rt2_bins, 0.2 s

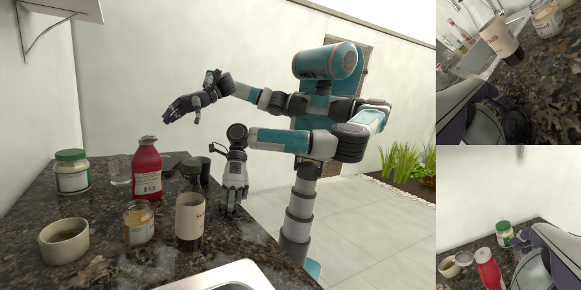R 582 -322 251, 69 25 -68, 34 -94 0, 93, tips 15 -10 122, 21 103 119, 4 104 123, -12 106 120, -28 102 98. L 586 -112 17, 0 0 -100, -87 -50 0, 55, tips 15 -10 122, 23 -79 123, 6 -82 123, -8 -31 78, -18 -32 71. Camera 1065 163 355, -80 -54 -26, -58 81 7

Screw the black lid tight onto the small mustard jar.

0 128 126 128 128 128 128 0 128 128 128 128 128 128 128 128 128 128 128 128 128 128 128 129 127 128 128 128 128 116 128 128 128 129 126 128 128 131 128 128 128 128 128 128 128
